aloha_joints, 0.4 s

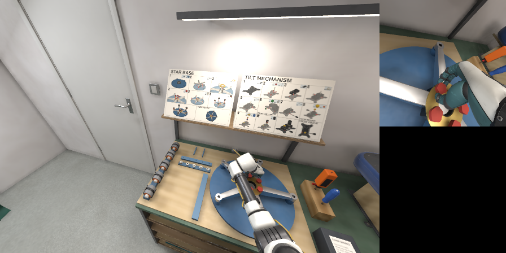R joints 17 19 72 -16 -79 74, 469 -479 112, 1 1 -100, 24 -97 -1, 21, tips 15 28 124, 24 64 125, 6 64 125, -10 43 56, -22 42 51. Torso joints 437. Base. Head -13 35. Camera 78 -24 817, 80 -18 -58, -22 -98 0
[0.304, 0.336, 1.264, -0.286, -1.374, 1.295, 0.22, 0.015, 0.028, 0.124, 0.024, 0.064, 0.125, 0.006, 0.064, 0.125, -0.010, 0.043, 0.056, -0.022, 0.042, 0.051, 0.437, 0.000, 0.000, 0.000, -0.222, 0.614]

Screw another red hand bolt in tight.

[0.629, 0.262, 0.780, -0.388, -1.650, 1.925, 0.05, 0.018, 0.048, 0.118, 0.022, 0.054, 0.122, 0.006, 0.053, 0.120, -0.010, 0.042, 0.056, -0.022, 0.042, 0.051, 0.437, 0.000, 0.000, 0.000, -0.222, 0.614]
